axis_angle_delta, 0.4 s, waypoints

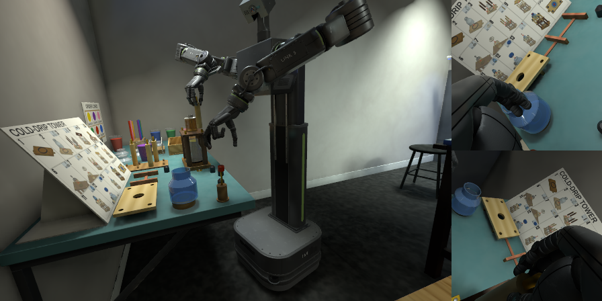R 441 2 1032, 0 0 -100, 94 34 0, 16, tips 13 23 104, 21 52 105, 4 53 106, -9 36 47, -18 35 42. L 503 300 905, 0 0 -100, -87 50 0, 65, tips 13 0 105, 20 -78 105, 5 -78 105, -8 -34 55, -18 -33 50. Base. Camera 803 832 1032, -49 -84 -24, -85 52 -7

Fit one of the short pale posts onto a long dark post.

right position: -0.8 0.3 -1.5; rotation: 0.77 -0.64 0.01 1.0; gripper: 0.1; thumb: 0.0 2.4 -0.9; index: -0.2 -0.8 -0.3; middle: 0.0 -1.5 -0.8; ring: 0.0 0.0 0.0; little: 0.0 0.0 0.0
left position: 0.0 0.0 0.0; gripper: 6.5; thumb: 0.0 0.0 0.0; index: 0.0 0.0 0.0; middle: 0.0 0.0 0.0; ring: 0.0 0.0 0.0; little: 0.1 0.0 -0.1
base: 0.0 0.0 0.0
